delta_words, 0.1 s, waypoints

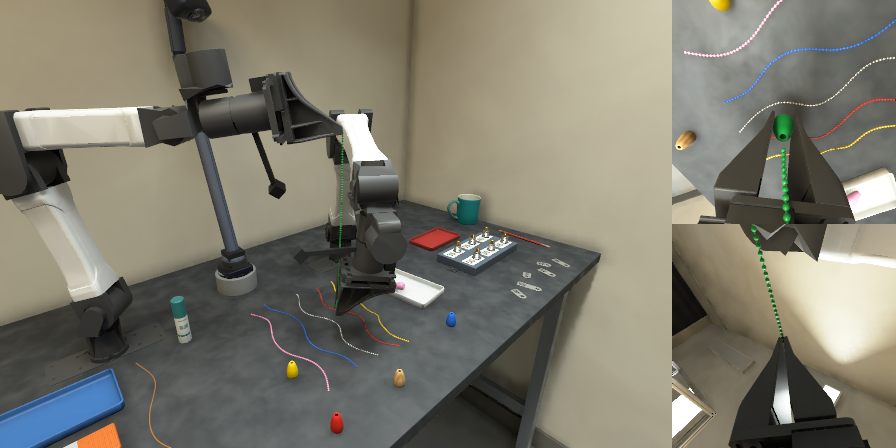R -2 64 569, 99 -12 -3, 2 -5 100, 3. L -3 396 586, -13 99 -2, -10 0 99, 19. Camera 476, -1 36 93, 100 2 0

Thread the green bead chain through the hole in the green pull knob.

R left 1 down 13 tipleft 3 close 1 L right 0 tipleft 1 close 2
